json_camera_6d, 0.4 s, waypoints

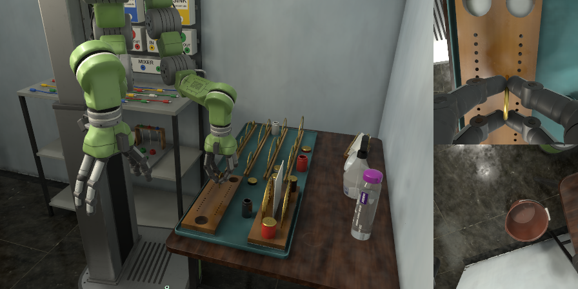R -207 90 766, 0 89 45, 61 -36 70, 126, tips 18 -74 147, 18 74 147, -18 74 147, -18 -74 147. L 12 99 1147, 0 89 46, 95 15 -29, 0, tips 19 8 146, 18 -7 146, -18 -6 146, -18 6 146. Base. Camera 698, -1 -89 -45
{"right": {"position": [-0.207, 0.090, 0.766], "rotation": [-0.789, -0.276, 0.548, 0.614, -0.360, 0.703], "gripper": 0.126, "thumb": [0.018, -0.074, 0.147], "index": [0.018, 0.074, 0.147], "middle": [-0.018, 0.074, 0.147], "ring": [-0.018, -0.074, 0.147]}, "left": {"position": [0.012, 0.099, 1.147], "rotation": [0.325, -0.436, 0.839, 0.946, 0.146, -0.290], "gripper": 0.000, "thumb": [0.019, 0.008, 0.146], "index": [0.018, -0.007, 0.146], "middle": [-0.018, -0.006, 0.146], "ring": [-0.018, 0.006, 0.146]}, "base": [0.000, 0.000, 0.000]}

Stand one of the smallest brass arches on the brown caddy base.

{"right": {"position": [-0.207, 0.090, 0.766], "rotation": [-0.789, -0.276, 0.548, 0.614, -0.361, 0.702], "gripper": 0.126, "thumb": [0.018, -0.074, 0.147], "index": [0.018, 0.074, 0.147], "middle": [-0.018, 0.074, 0.147], "ring": [-0.018, -0.074, 0.147]}, "left": {"position": [0.009, 0.132, 1.137], "rotation": [0.325, -0.427, 0.844, 0.946, 0.143, -0.292], "gripper": 0.000, "thumb": [0.018, 0.005, 0.145], "index": [0.018, -0.002, 0.145], "middle": [-0.018, -0.001, 0.144], "ring": [-0.018, 0.001, 0.144]}, "base": [0.000, 0.000, 0.000]}
